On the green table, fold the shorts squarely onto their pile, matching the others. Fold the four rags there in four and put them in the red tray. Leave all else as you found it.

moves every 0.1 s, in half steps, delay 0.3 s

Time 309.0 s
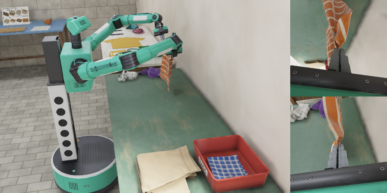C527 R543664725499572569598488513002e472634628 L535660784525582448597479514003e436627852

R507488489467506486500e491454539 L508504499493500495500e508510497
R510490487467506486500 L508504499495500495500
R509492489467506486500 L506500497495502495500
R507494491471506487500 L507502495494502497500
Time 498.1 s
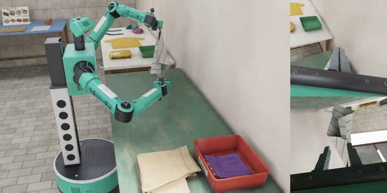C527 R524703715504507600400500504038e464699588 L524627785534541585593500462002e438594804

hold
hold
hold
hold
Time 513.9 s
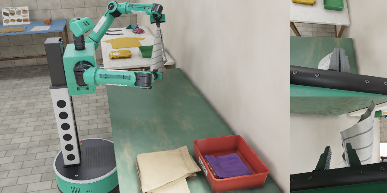C527 R523709759539521590408500540035e491665623 L523627794507567574600493497002e437593801

R499498506
R501500512
R501502522
R505504529
R508504535
R510506539
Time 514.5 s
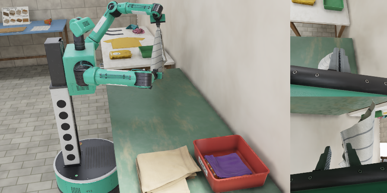C527 R524709761539521590408500540035e492665625 L523627794507567574600493497002e437593801

R512506540
R512506540500500500497e509506541
R512504540 Le507504495
R512504540
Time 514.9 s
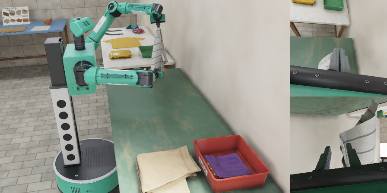C527 R526710768539521590408500540035e494667633 L523627794507567574600493497002e437593801

R512502536
R509508529
R508504521
R504502515
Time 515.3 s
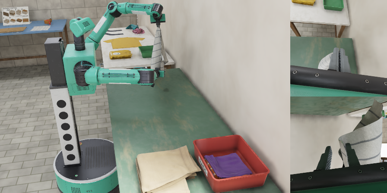C527 R529712776539521590408500540032e496668641 L523626794507567574600493497002e437593801

hold
hold
R498496500
hold
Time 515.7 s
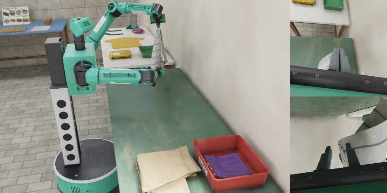C527 R531713781539521590408500540032e496670645 L523627794507567574600493497002e437593801

R498498500
hold
hold
R498498500500500500491
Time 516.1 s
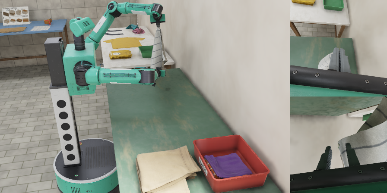C527 R531713781539521590408500540032e496669645 L523627794507567574600493497002e437593801

hold
hold
hold
R498498500500500498492
hold
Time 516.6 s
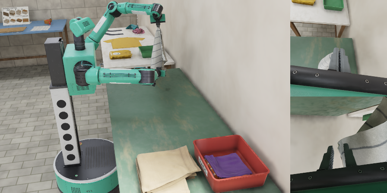C527 R531713781539521590408500540023e496670645 L523627794507567574600493497002e437593801

R498498500500500500500
hold
R498498500500500500493
hold
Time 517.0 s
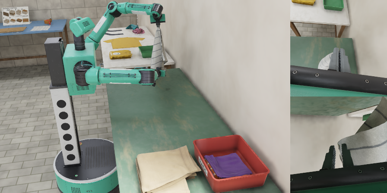C527 R531713781539521590408500540015e496670645 L523627794507567574600493497002e437593801

hold
hold
R498498500500500500493
hold
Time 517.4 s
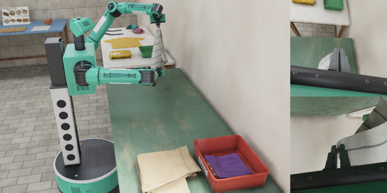C527 R531713781539521590408500540007e496670645 L523627794507567574600493497002e437593801

hold
hold
hold
hold
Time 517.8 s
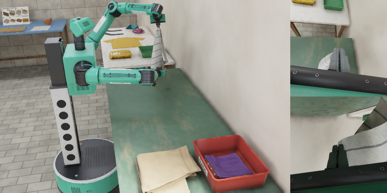C527 R531713781539521590408500540002e496670645 L523627794507567574600493497002e437593801

hold
hold
hold
hold
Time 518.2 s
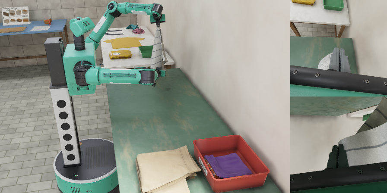C527 R531713781539521590408500540002e496670645 L523627794507567574600493497002e437593801

R499496490498498500500 L498498498498498500500
R502494480494496501500 L498498498496498500500
R506490464490494503500 L498500498494498499500
R508484453487492505500 L498500498492498499500
R511480441483490506500 L500502496488498499500
R514476435481488506500 L502502496486496498500
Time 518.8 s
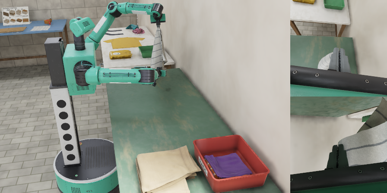C527 R532712777536525590407500537002e496666642 L523627794506569573600492499002e438593801

R516476433481488506500 L502504496486496496500
R516474433479488508500 L502506496486496496500
R516472433479488508500 L504506496486496498500
R516470435479488506500 L504504498486496498500
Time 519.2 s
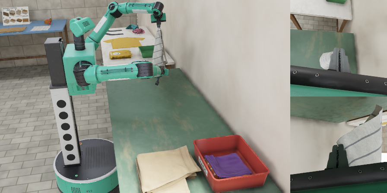C527 R534708764528537589405501530002e492652634 L524628793506575566600491502002e439594803

R516470435479488506500e478448481 L506506497484498496500
R518466436477488503500e478450485 L507506495485498494500
R518464434475488503500e477452489 L507508495485500492500
R518460434475488503500 L506508497485500492500
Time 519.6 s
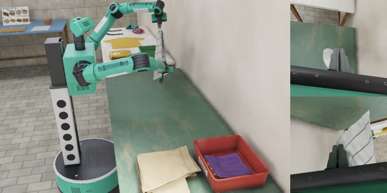C527 R538702750519551584402500522002e487638628 L525629792506581558599490505002e440596805

R520458436475488503500 L508510497483500492500
R521456438475488503500 L513510495483498492500
R521458440475488503500e492480501 L513512495483500492500
R519458444475488503500e498498498 L512512497485500494500
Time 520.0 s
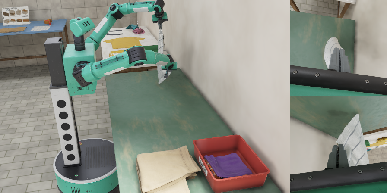C527 R542695736510565576401501513002e482627626 L527631791510587548599485506002e440598809

R518460448476488501500e504504502 L513512495485500492500
R520462452476488499500e503496512 L515514496483500492500
R519462458477490493500e500490514 L514518498483500492500
R517462462475492487500e497490508 L516520498483500492500
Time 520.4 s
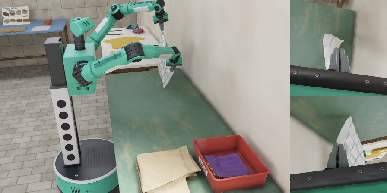C527 R547686724503577563400501504002e480624625 L531634790514591538598481509002e441600813

R516462464478492481500 L516520498485500490500
R518462464478492481500e493484507 L519522496485500490500
R518466466478492481500e497490510 L518528498483500490500
R520466470478494481500e496488514 L522530499483500490500
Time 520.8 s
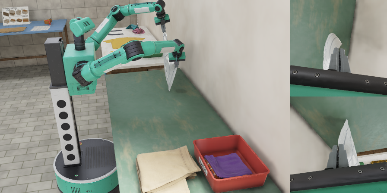C527 R551679715506586550400509497002e478620626 L535638790520594527597477511002e441603817

R521466474478492481500 L524532499483500490500e510522515
R521468476476492481500 L526532499483500490500
R525470479478496479500e497486522 L528534501485502490500
R526470483478500479500e504494521 L532538502485504488500
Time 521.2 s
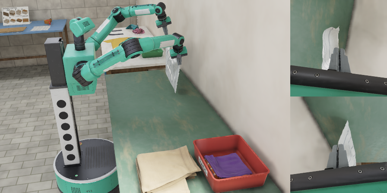C527 R556672709515592536403520489002e477617628 L540645789526595515595472514002e442607822

R534472486478504481500e506494531 L538546500485506486500
R542474489478508481500e510498539 L544548501485506486500
R541478493480508482500e514506538 L544548503485506488500
R537482494484506484500 L540544505487504488500
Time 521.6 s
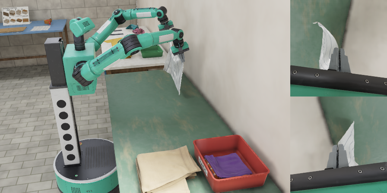C527 R562666705528594522406531484002e476614632 L547653789534594504593466515002e444613827

R527486495489504489500 L528532501491504491500
R519488496493504493500 L518520500495502493500
R508492499496502496500 L508508499
hold
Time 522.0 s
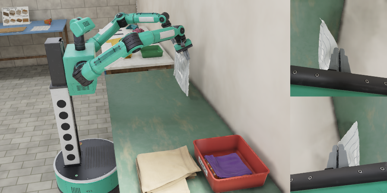C527 R570663704538592509409539485002e477613638 L556663790540591495591461515002e447620830

hold
R496498498
hold
hold
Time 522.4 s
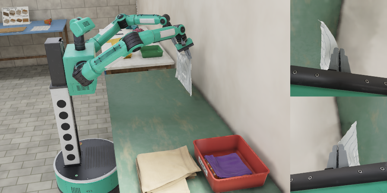C527 R572662704540591507410540485002e478613640 L557664790542591494590460515002e448621831

hold
hold
hold
hold
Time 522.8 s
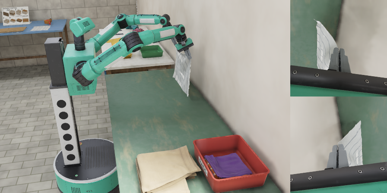C527 R571662704540591507410540485002e478613640 L557664790542591494590460515002e448621831

hold
hold
hold
hold
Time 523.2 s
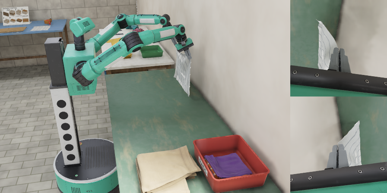C527 R572662704540591507410540485002e478613640 L557664790542591494590460515002e448621831

hold
hold
hold
hold
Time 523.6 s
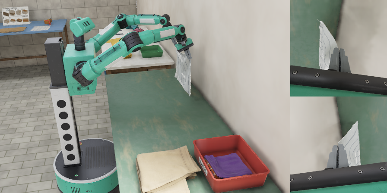C527 R572662704540591507410540485002e478613640 L557664790542591494590460515002e448621831

hold
hold
hold
hold
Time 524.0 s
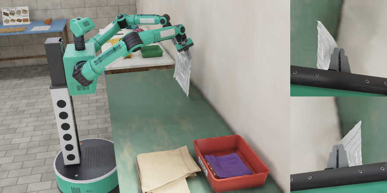C527 R572662704540591507410540485002e478613640 L557664790542591494590460515002e448621831

hold
hold
hold
hold
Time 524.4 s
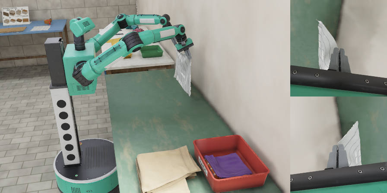C527 R572662704540591507410540485002e478613640 L557664790542591494590460515002e448621831

hold
hold
hold
hold
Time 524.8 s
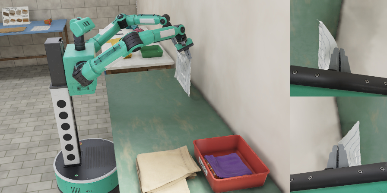C527 R572662704540591507410540485002e478613640 L557664790542591494590460515002e448621831

hold
hold
hold
hold
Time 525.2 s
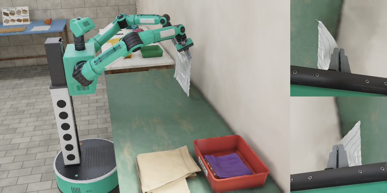C527 R571662704540591507410540485002e478613640 L557664790542591494590460515002e448621831

hold
hold
hold
hold
